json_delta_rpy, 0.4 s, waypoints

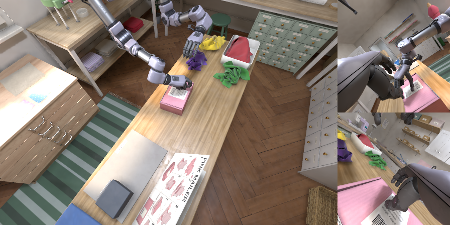R 607 4 903, 19 35 -92, 52 76 40, 49, tips 15 15 124, 23 80 125, 5 79 125, -11 40 66, -27 37 59. L 525 91 1048, 23 -52 -82, -33 75 -57, 51, tips 15 -14 124, 23 -79 125, 5 -80 125, -14 -80 122, -35 -80 109. Base. Camera 1047 -452 1669, -40 30 -87, 62 78 -2

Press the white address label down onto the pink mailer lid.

{"right": {"position": {"x": -38.9, "y": -21.1, "z": -5.6}, "rotation": {"roll": 0.9, "pitch": 0.3, "yaw": 0.7}, "grip": 0.53, "thumb": {"thumb_x": -0.5, "thumb_y": -1.2, "thumb_z": 0.0}, "index": {"index_x": 0.1, "index_y": 0.4, "index_z": 0.7}, "middle": {"middle_x": 0.0, "middle_y": -0.2, "middle_z": -0.6}, "ring": {"ring_x": -0.2, "ring_y": 0.0, "ring_z": 0.1}, "little": {"little_x": -0.3, "little_y": 0.0, "little_z": -0.4}}, "left": {"position": {"x": 0.4, "y": -0.1, "z": 0.5}, "thumb": {"thumb_x": 0.1, "thumb_y": -0.1, "thumb_z": 0.0}, "index": {"index_x": 0.1, "index_y": -0.1, "index_z": 0.0}, "middle": {"middle_x": 0.0, "middle_y": -0.1, "middle_z": 0.0}, "ring": {"ring_x": -0.5, "ring_y": -0.2, "ring_z": -0.3}, "little": {"little_x": 0.3, "little_y": -0.1, "little_z": 0.0}}}
